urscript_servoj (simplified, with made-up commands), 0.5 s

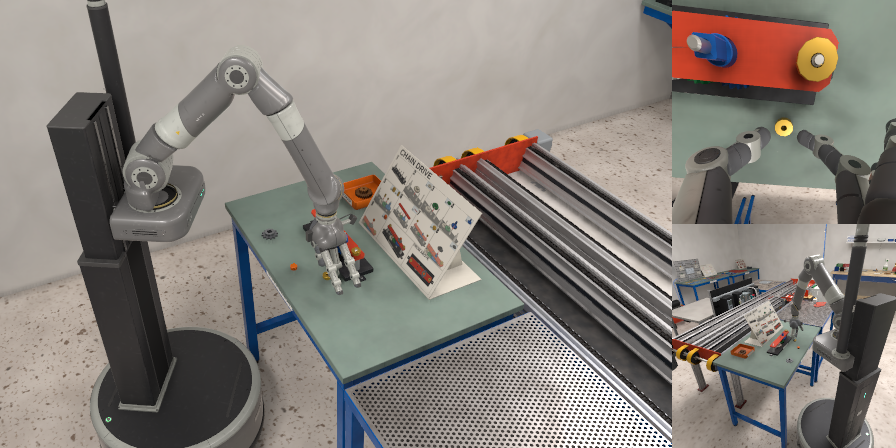R joints -8 39 -7 115 2 31 39, 545 11 51, 0 0 -100, 58 -82 0, 35, tips 0 -30 176, 30 124 157, 0 28 178, -30 125 157. Torso joints 798. Base. Camera 704 -1501 1352, -7 80 -60, 100 9 0
servoj([-0.1314, 0.6803, -0.1295, 1.9984, 0.0434, 0.5481, 0.6833])
rq_move(197)
set_thumb([0.000, -0.030, 0.176])
set_index([0.030, 0.124, 0.157])
set_middle([0.000, 0.028, 0.178])
set_ring([-0.030, 0.125, 0.157])
set_torso([0.798])
set_base([0.000, 0.000, 0.0000])

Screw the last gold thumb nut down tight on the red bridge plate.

servoj([-0.1254, 0.7255, -0.1216, 1.9887, 0.0662, 0.5052, 0.6953])
set_index([0.030, 0.125, 0.157])
set_ring([-0.030, 0.126, 0.156])
set_base([0.000, 0.000, -0.0002])
